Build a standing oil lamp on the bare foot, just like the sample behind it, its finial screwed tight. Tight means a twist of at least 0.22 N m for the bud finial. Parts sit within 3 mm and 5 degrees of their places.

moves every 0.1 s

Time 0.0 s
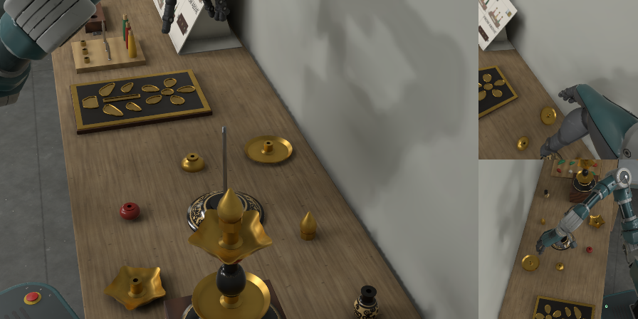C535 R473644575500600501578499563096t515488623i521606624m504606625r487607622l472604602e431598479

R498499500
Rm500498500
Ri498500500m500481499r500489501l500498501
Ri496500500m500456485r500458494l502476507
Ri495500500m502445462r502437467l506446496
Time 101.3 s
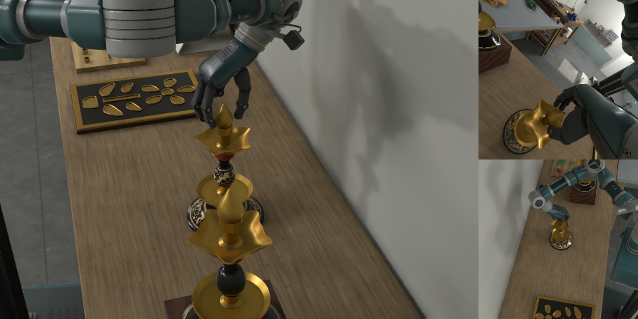C535 R492666518499600500410500457039t515520625i524574625m506574625r490540566l479539559e463600473

R499499501500503499500t500512500i500488500m500489500
R499500501500508500500t500502500i500499500m500499500
R499500501499518500500t500505498i499499499m500499499r500500499l500500499
R499501501499529500500t501510497i499498499m500498498r500500497l501500497e495503491
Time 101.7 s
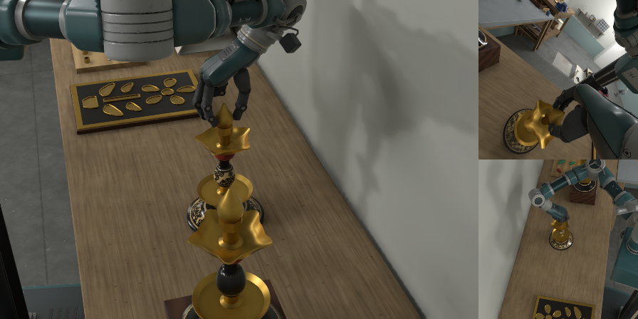C535 R492666518500600500405500468030t515524625i524569625m506570625r490540566l479539559e463600472

R498501501500543499500t501507498i499497499
R498500500500554499500t502507499i500496499m500496499r500500497e483504473
R498500500500559499500t502508499i499495499r500500497l501500497
R498501501500560499500t502509498m500495499e471503464
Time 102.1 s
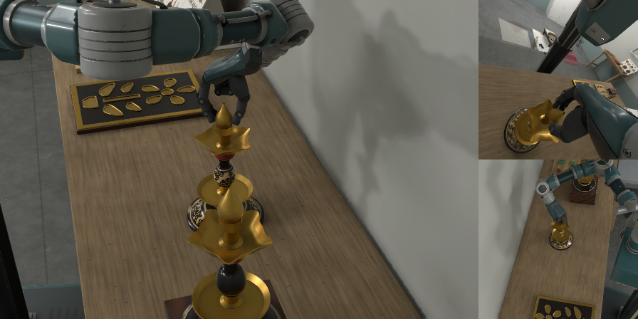C535 R492666518500600499412500547028t514526624i524568625m507569625r490540561l479539555e456602462

R498501501500560499500t502511498i499495499r500500497
R498501501500560499500r500500497l500500498e461503462
R498501501501560499500
R498501501500559499500t503511498r499501498l500501498e457500468
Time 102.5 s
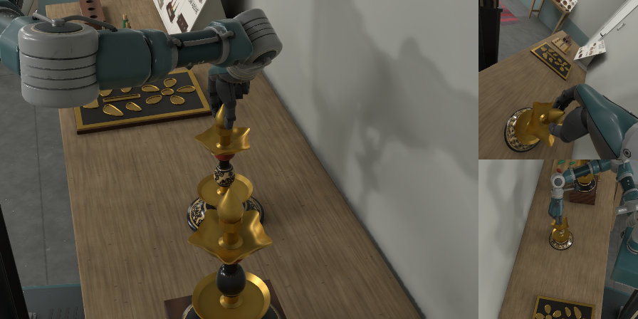C535 R492666518500600500478500598028t514526624i524568625m507569625r491540558l479539553e441603447

R498501502500554499500
R498501502500549499500
R498501502500544499500r500501499l500501499e474497486
R498501502500540499500
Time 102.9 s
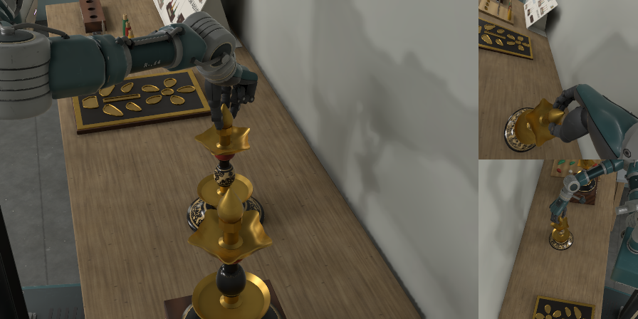C535 R492666518499600500545500589028t515526624i524568625m507568625r490541557l479541552e428602439

R498501502500537499500e486502493
R498501502499536499500r500501499l500501499e492513494
R498501502499538499500e497516496
R499501502499540499500
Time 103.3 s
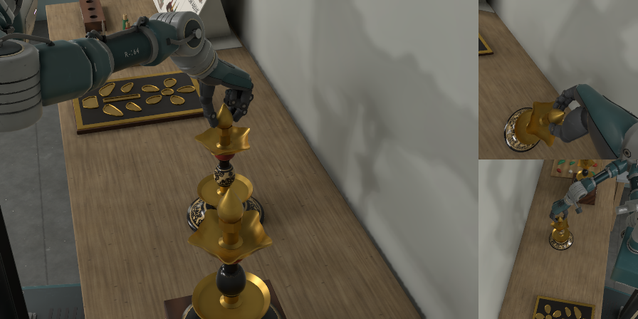C535 R492666518499600501584500554028t514526624i524568625m507568625r490542556l478542551e425604437

R499500502499541499500
R499500502499545499500
R499500502499549499500
R499500502498554499500
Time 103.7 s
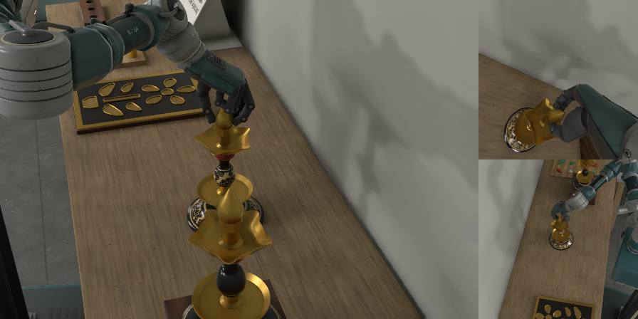C535 R492666518499600502600501491028t514526624i524568625m507569625r490542556l478542551e434603442

R499500501498558499500e550488540
R500500501498560499500
R500500501498560499500e543492545
R500500501498553500500e533488541
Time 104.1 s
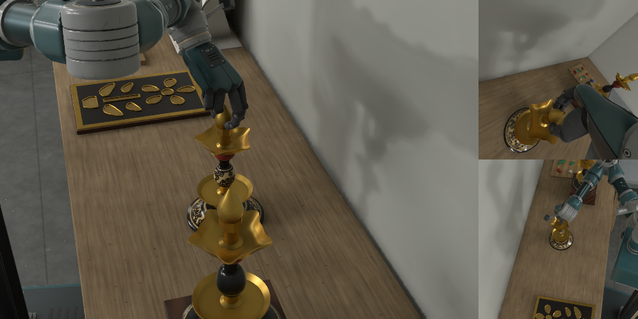C535 R492666518500600502568501426028t514526624i524568625m507569625r490542556l478542551e453599459

R499499501498544500500e523482536
R499499500498528500500e512484522
R499499500498513500500
R499499500499503500500
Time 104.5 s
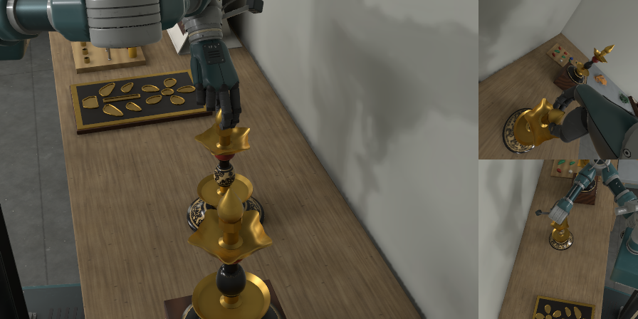C535 R492666518500600501530500405028t515526624i524568625m507569625r490542556l478542551e459594468

hold
Rt503510497i500496499r500501500
R500499501499498500500t501505499i500498499m500498499
R500498501499494500500t499500500i500501500m500501500r500499500
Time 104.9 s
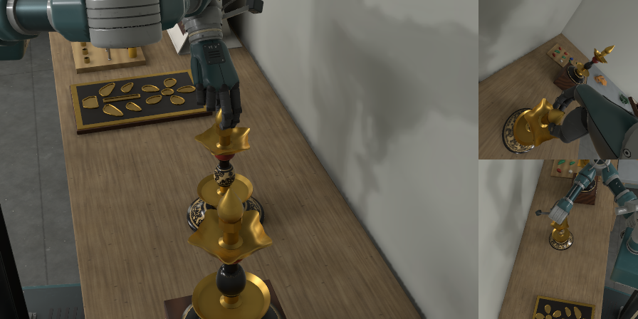C535 R492666518500600500531500405028t515525624i524568625m507568625r490543556l478542551e459594468

R499498501500485500500t500499500r500499500
R499499501500474500500t500499500i500502500m500502500
R498500500500461500500t500498500i500503500m500503500e480499475
R498500501500449500500t500497500i500504500m500504500
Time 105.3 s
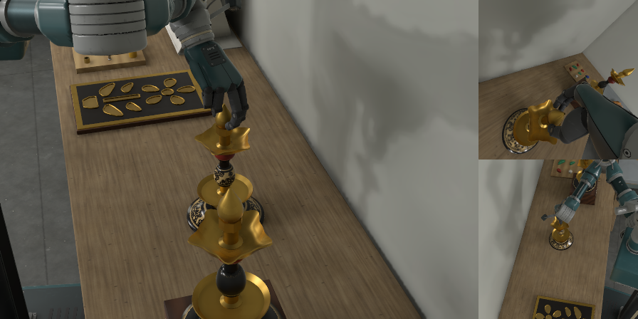C535 R492666518500600500561500421033t515523625i524570625m507571625r490542556l478542551e455593462

R498499501501442500500t500496500e458507455
R498500501501440500500r500500501l500500501
R498500502500442500500r500500503l501497503
R498499502500446500500r500499503l501498505e454516465
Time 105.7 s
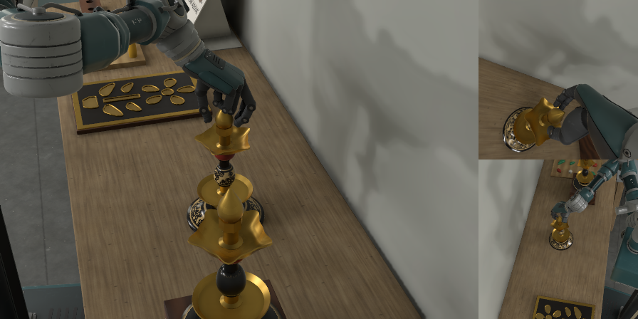C535 R491666518499600499600501501040t515519625i524573625m507574625r490542558l479540553e437598445

R499499502501450500500i500501500r500499507l500499503
R500499502501456500500t500501500l500500502
R499500501501459500500l500500503
R499499501501461500500r500500502
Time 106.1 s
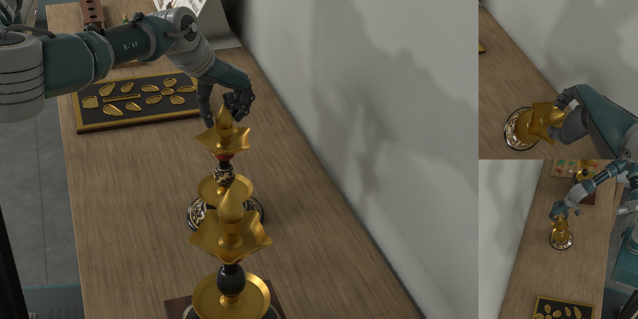C535 R491666518499600499580501559040t515520625i524574625m507574625r490541564l479539557e426602438

R500499501502462500500r500500502l500500503
R500499501501462500500e502512499
R500500501501462500500l500500502e509520502
R499500501500457500500e514523504
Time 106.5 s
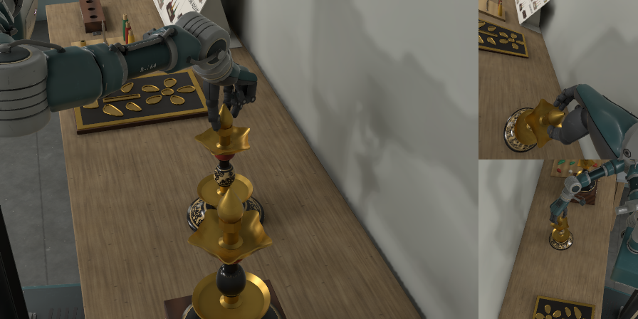C535 R492666518500600500539500592039t515520625i524574625m507574625r490541566l478539559e427607438

R499500501500452500500
R499500501500447500500
R499499502501444501500
R499499502500441501500
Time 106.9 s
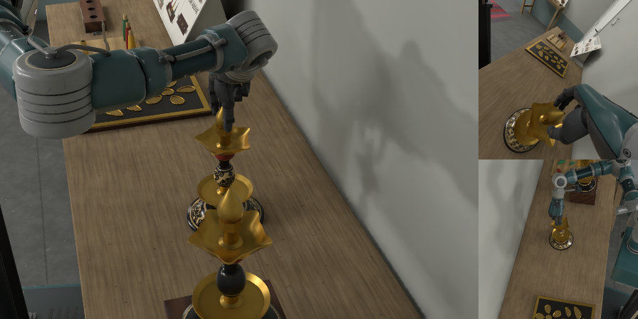C535 R492666518500600500475500597039t515520625i524574625m507574625r490541566l478539560e439611444

R499499501500440500500
R499499500499439500500e540496538
R499499500499439501500
R499499501499439500500e531493537
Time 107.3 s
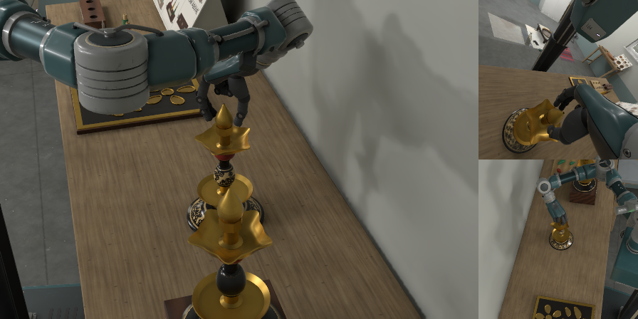C535 R492666518500600502406499534039t515520625i524574625m507574625r490541566l478539560e455611459

R499500501499440500500e525484535
R499499500498446500500e519471532
R499498499498455500500e512468526
R499498499498470499500
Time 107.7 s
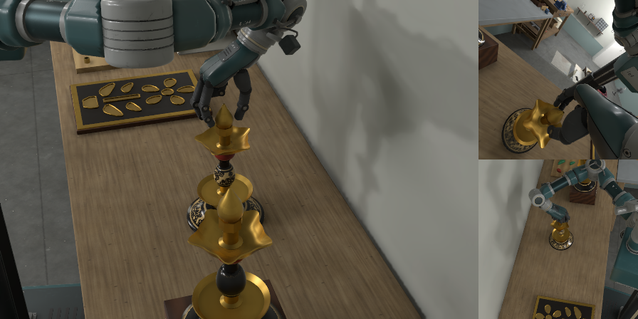C535 R492666518500600501407500464039t515520625i524574625m507574625r490541566l478539560e463602471

R499499499499486499500
R500500499499496500500
hold
Rt500501500
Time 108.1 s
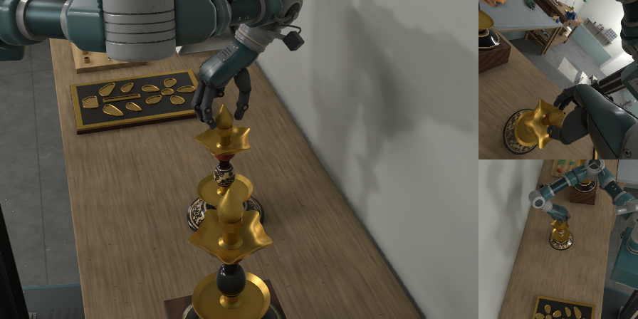C535 R492666518500600500409500458039t515520625i524574625m507574625r490541566l478539560e463601473

Rt500507500i500495500m500494500
Rt500512500i500489500m500488500
R499499501500503499500i500489500
R499499501500506500500t500501499i500499500m500500499
